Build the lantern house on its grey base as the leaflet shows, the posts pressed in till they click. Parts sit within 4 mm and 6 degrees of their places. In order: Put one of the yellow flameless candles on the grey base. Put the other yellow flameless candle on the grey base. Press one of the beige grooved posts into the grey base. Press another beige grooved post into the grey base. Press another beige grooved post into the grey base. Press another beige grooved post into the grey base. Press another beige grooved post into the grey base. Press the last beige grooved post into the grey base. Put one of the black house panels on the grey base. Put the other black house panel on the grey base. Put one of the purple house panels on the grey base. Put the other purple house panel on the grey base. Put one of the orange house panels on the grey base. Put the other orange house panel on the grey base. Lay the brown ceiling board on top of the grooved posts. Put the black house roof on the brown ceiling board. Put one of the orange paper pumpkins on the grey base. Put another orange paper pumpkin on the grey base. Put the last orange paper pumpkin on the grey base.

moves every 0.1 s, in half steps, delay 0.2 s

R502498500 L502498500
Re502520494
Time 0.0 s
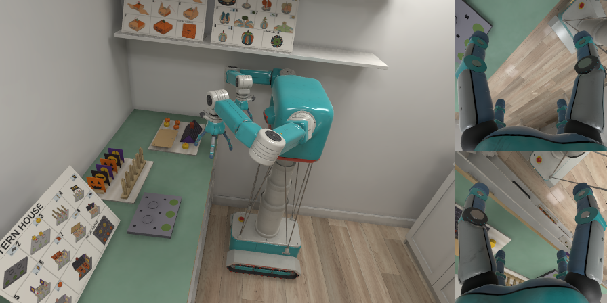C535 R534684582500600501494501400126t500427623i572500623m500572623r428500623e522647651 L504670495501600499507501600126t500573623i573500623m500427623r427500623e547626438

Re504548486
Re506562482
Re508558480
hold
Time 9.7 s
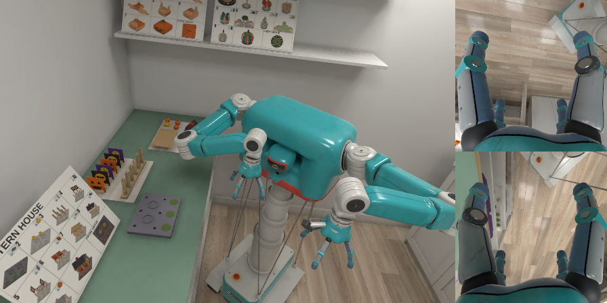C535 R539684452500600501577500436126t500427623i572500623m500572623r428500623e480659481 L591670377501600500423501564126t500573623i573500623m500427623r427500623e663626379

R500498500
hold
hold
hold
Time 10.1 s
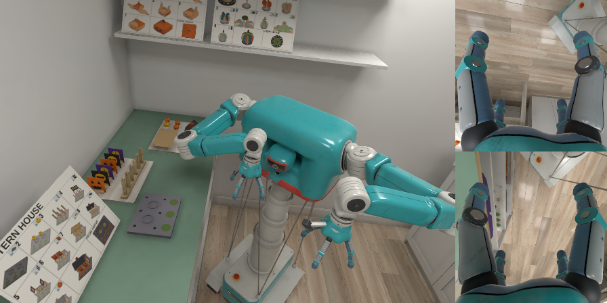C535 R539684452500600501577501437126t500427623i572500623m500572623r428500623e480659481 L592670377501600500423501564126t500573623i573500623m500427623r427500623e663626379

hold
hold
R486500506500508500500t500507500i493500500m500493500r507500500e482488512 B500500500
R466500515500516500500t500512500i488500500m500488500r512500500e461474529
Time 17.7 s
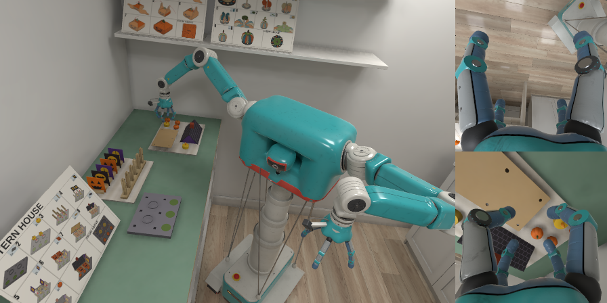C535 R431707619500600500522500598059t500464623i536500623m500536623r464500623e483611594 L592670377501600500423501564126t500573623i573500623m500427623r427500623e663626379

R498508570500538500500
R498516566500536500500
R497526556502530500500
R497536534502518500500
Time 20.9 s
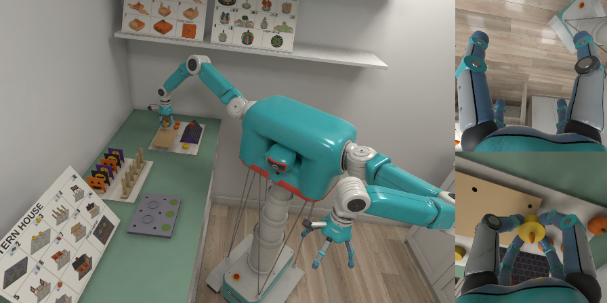C535 R431720612500600500549500587032t500478623i523500623m500523623r478500623e479615593 L592670377501600500423501564126t500573623i573500623m500427623r427500623e663626379

R509496394500486500500i486500494m501487494
R509496396500486500500t500509496m501487494r512500495
R510496404500488500500m501487494
R507496440i485500494m501486494
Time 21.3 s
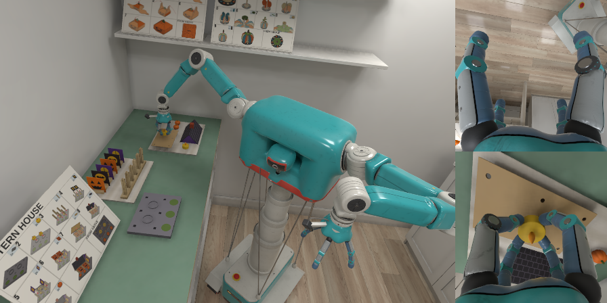C535 R433719589500600500540500592031t500478622i523500623m500523623r478500622e480611591 L592670377501600500423501564126t500573623i573500623m500427623r427500623e663626379

R503496478m501486494
Rm501486494r513500494
R500498502t500510496m501485494
Ri484500493m501485494
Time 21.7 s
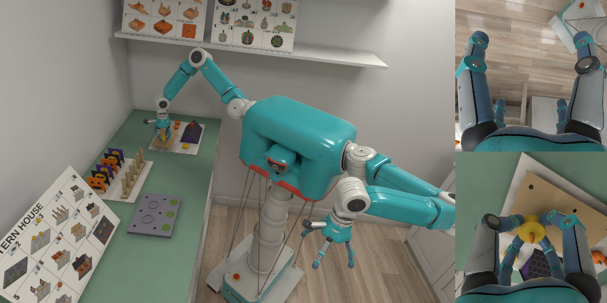C535 R434719581500600500538500593031t500478622i523500623m500523622r478500622e480610591 L592670377501600500423501564126t500573623i573500623m500427623r427500623e663626379

Rm501485494r514500494
R503498478500496500500m501484494
R506496436500490500500m501484494
R510496404500488500500m501484494
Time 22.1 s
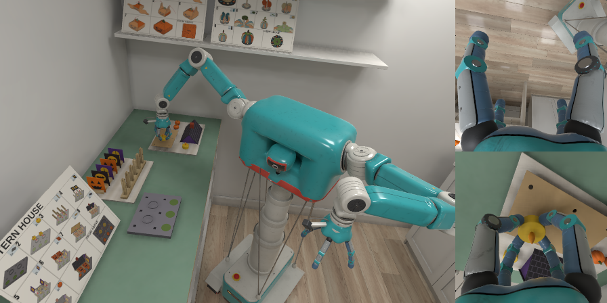C535 R434719580500600500537500593031t500478622i523500623m500523623r479500622e480610590 L592670377501600500423501564126t500573623i573500623m500427623r427500623e663626379

R509494392500488500500m501484493
R509494394500486500500m501484493
R509494394500486500500m501484493
R509496394498486500500m502484493
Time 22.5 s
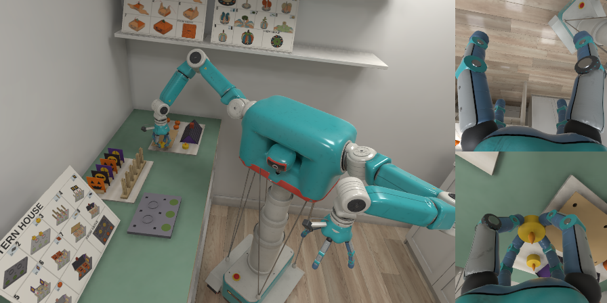C535 R436719558500600500527500596031t500478622i523500623m500523623r479500622e476613589 L592670377501600500423501564126t500573623i573500623m500427623r427500623e663626379

R509496394498486500500i483500493m502484493
R509494394500488500500m502484493
R511494394500488500500m502484493
R509494394500486500500m502484493
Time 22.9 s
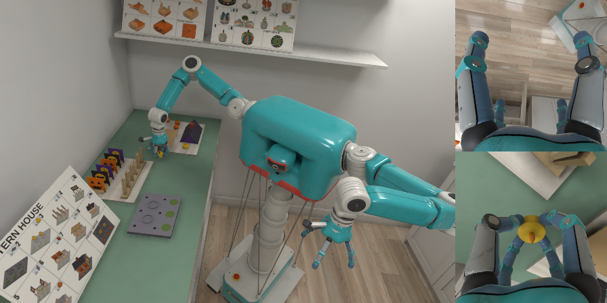C535 R437718535500600500518500598031t500478622i523500623m500523623r479500622e469623586 L592670377501600500423501564126t500573623i573500623m500427623r427500623e663626379

R509494396500486500500m502484493e457562453
R509494394500488500500m502484493e457560439
R509496394500488500500m502484493e460554433
R511496396498486500500m502484493
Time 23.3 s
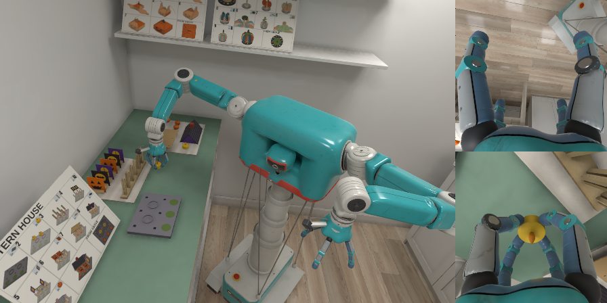C535 R439717512500600500508500600031t500478622i523500623m500523623r479500622e460637576 L592670377501600500423501564126t500573623i573500623m500427623r427500623e663626379

R509494396498486500500m502484493
R509494396500486500500m502484493
R509496394500486500500m502484493
R509496396500488500500m502484493
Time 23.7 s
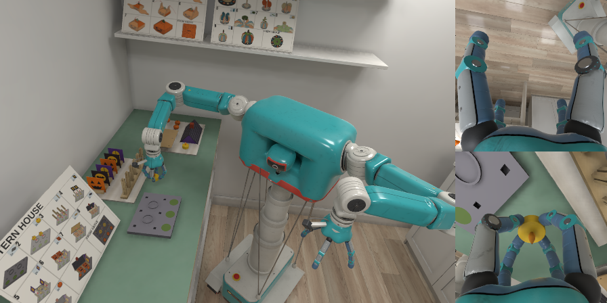C535 R441717489500600500498500600031t500478622i523500623m500523623r479500622e453647558 L592670377501600500423501564126t500573623i573500623m500427623r427500623e663626379

R511494394500488502500m502484493
R511494396498486502500m502484493
R509494396498486500500m502484493
R510500400500488500500m502484493
